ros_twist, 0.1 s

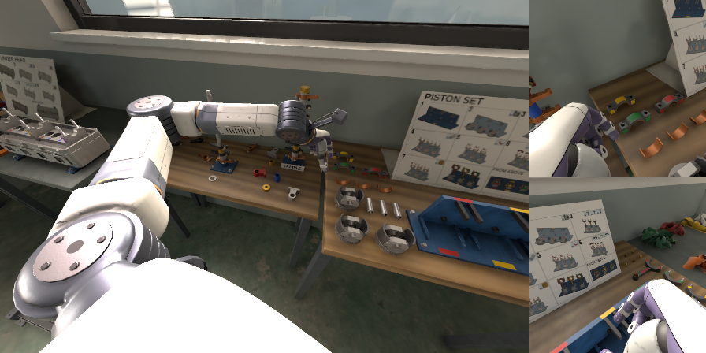R 579 -302 324, 32 38 -86, 77 -64 0, 22, tips 15 21 125, 15 73 126, 7 44 74, -10 40 66, -21 39 60. L 582 126 212, 8 -47 -88, -99 -17 0, 39, tips 15 -10 124, 15 -84 125, 6 -44 74, -10 -40 66, -21 -39 59. Base. Head 35 46. Camera 116 46 583, 57 40 -72, 57 -82 0

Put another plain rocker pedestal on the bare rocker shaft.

right_twist: {linear: {x: 0.000, y: 0.000, z: 0.000}, angular: {x: 0.00, y: 0.00, z: 0.00}}
right_gripper: {position: 0.022}
right_thumb: {thumb_x: 0.000, thumb_y: 0.000, thumb_z: 0.000}
right_index: {index_x: 0.000, index_y: 0.000, index_z: 0.000}
right_middle: {middle_x: 0.000, middle_y: 0.000, middle_z: 0.000}
right_ring: {ring_x: 0.000, ring_y: 0.000, ring_z: 0.000}
right_little: {little_x: 0.000, little_y: 0.000, little_z: 0.000}
left_twist: {linear: {x: 0.024, y: 0.228, z: -0.087}, angular: {x: 0.19, y: 0.05, z: -0.09}}
left_gripper: {position: 0.045}
left_thumb: {thumb_x: 0.000, thumb_y: 0.000, thumb_z: 0.000}
left_index: {index_x: 0.000, index_y: 0.000, index_z: 0.000}
left_middle: {middle_x: 0.000, middle_y: 0.000, middle_z: 0.000}
left_ring: {ring_x: 0.000, ring_y: 0.000, ring_z: 0.000}
left_little: {little_x: 0.000, little_y: 0.000, little_z: 0.000}
cmd_vel: {linear: {x: 0.000, y: 0.000}, angular: {z: 0.00}}
head: {pan: 0.00, tilt: 0.00}
